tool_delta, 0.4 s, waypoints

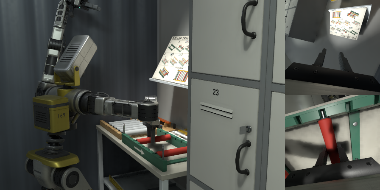R 41 508 1625, 0 100 1, -43 -1 90, 31. L -261 -207 1879, 93 28 -24, 21 13 97, 41. Camera 551, 0 16 99, 100 1 0

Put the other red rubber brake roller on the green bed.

R500500501501500500511 L500500500
